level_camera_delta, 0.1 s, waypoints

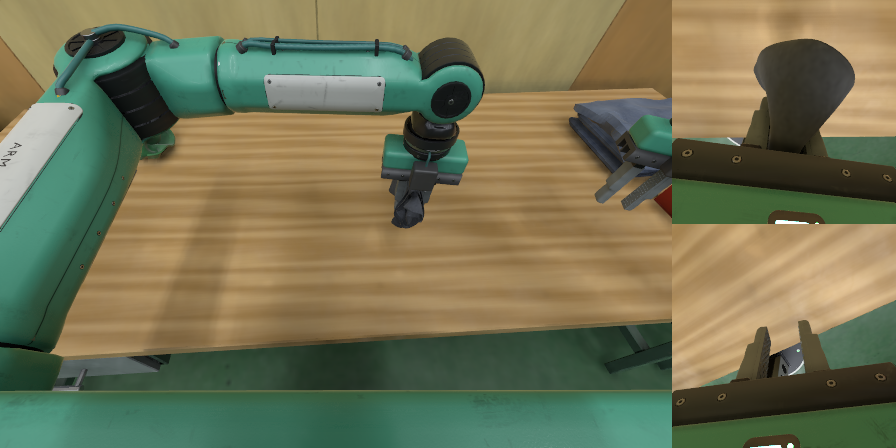R 447 346 321, -9 100 0, 95 8 -31, 30. L 122 375 333, -1 100 0, 99 1 -13, 24. Base. Head 0 52. Camera 1336, 0 79 61, 100 0 0

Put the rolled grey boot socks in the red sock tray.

R499500500500501500500 L500500500500500500497 B500486500 E500500
